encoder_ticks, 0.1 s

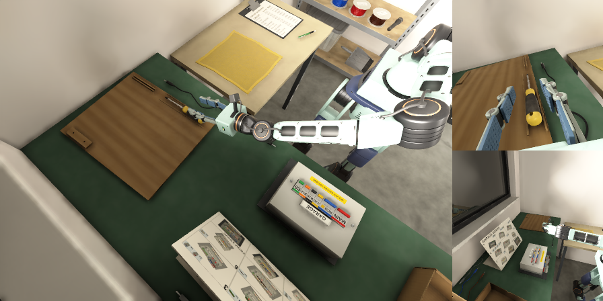R joints -6 82 -58 82 -44 19 -53, 543 -526 99, 5 -94 -34, -100 -6 0, 53. Torso joints 410. Base. Camera 878 -175 755, -36 -23 -91, -63 78 6
1974,2985,1392,2981,1552,2263,1446,53,410,0,0,2048

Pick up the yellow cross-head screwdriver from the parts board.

1971,2995,1389,2980,1554,2260,1455,53,410,0,0,2048
